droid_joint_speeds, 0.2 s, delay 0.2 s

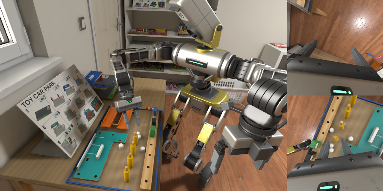R joints 83 39 -85 97 -89 62 -14, 498 -65 110, 17 47 -87, 94 -34 0, 37. L joints 109 46 -96 66 99 -102 69, 531 348 241, 0 0 -100, -75 66 0, 110. Torso joints 286. Base. Camera 901 355 613, -64 -57 -51, -67 74 2

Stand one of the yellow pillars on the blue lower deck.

[-0.01, -0.03, 0.00, -0.03, -0.01, 0.00, 0.00, 0.66, 0.00, 0.00, 0.00, 0.00, 0.00, 0.00, 0.00, 0.00, 0.000, 0.000, 0.000, 0.00]
